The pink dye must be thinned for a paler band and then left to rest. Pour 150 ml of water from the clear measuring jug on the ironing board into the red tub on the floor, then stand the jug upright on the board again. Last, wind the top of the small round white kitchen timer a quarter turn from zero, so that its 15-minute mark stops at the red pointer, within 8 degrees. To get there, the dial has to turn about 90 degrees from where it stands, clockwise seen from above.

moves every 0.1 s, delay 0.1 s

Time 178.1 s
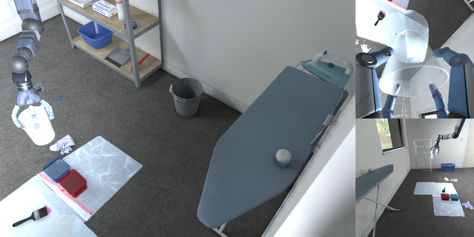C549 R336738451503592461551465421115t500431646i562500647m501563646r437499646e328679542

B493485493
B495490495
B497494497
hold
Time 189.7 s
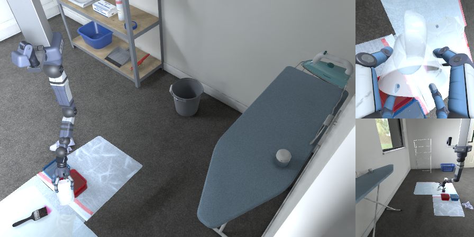C549 R301934475489586450405506530115t500431646i562498646m500561647r437498646e317847564

R495508512496520489500
R495506510496517491500
R496505508497514493500
R498503506497510494500
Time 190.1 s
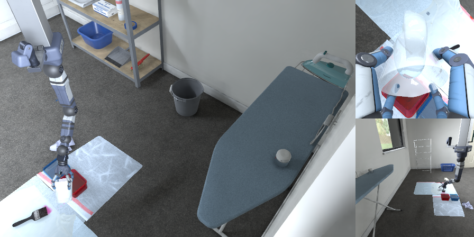C549 R299938481487585448421523557115t500431646i562499646m500562647r437498646e317847567

R499501504497507496500
R499501503498504498500
hold
hold
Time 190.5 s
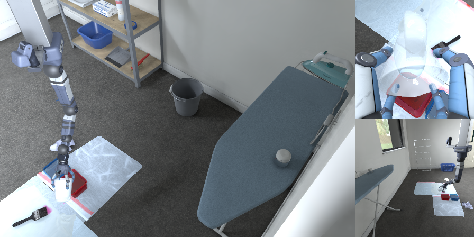C549 R298940483486584448430530565115t500431646i562499646m500562647r437498646e317847568

R500498499499500500500
hold
R500499500
hold
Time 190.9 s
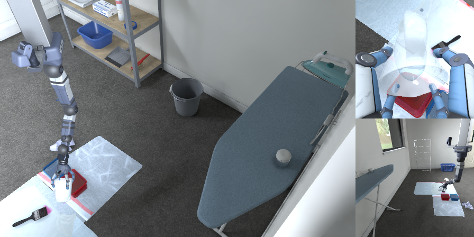C549 R298940483486584447431530566115t500431646i562499646m500562647r437498646e317847568

hold
hold
hold
hold
